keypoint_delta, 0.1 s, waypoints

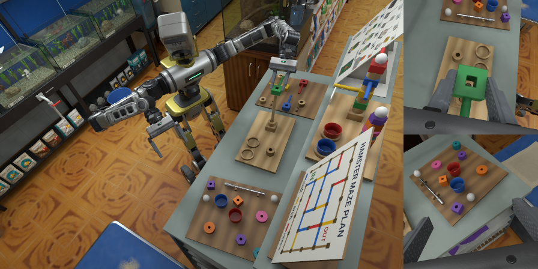R -240 764 607, 43 64 -63, -83 0 -56, 110. L 222 721 850, -34 71 -62, -88 0 47, 39. Base. Camera 1010, -12 75 65, 99 16 0

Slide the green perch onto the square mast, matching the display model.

R501499501499500498497500500 L500520502508498492490498502 B500500500
